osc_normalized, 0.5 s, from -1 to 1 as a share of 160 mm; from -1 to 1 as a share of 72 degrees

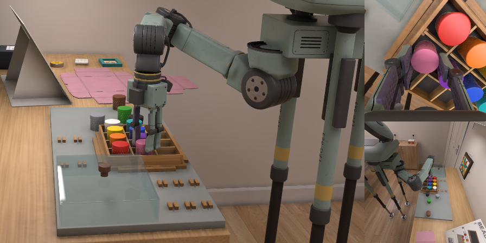R 564 81 79, 0 0 -100, 63 -77 0, 40. Base. Camera 816 1448 576, -23 -92 -30, -97 22 6

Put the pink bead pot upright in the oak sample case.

[0.000, 0.000, -0.024, 0.000, 0.000, 0.000, 0.06, 0.000, 0.000, 0.000]
